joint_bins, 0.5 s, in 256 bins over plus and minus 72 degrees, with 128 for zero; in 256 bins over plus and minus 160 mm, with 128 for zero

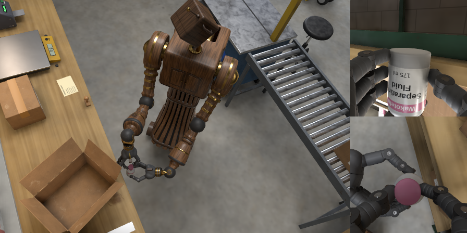R joints 30 -8 87 7 -92 60, 689 -118 921, 41 26 -87, 56 -83 1, 24, tips 0 -23 144, 23 89 140, 0 19 147, -23 87 141. L joints 40 -10 27 -100 60 -20, 688 -103 834, 29 -93 -21, 96 29 2, 44, tips 0 31 145, 23 -29 147, 0 -31 146, -23 -31 146. Torso joints 777. Camera 1238 115 2655, -49 -5 -87, -33 93 13

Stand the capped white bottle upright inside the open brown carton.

128 128 128 128 128 128 18 128 128 128 128 126 129 128 128 128 128 126 129 128 128 128 128 128 128 127 128 148 130 128 112 129 128 113 129 128 113 129 128
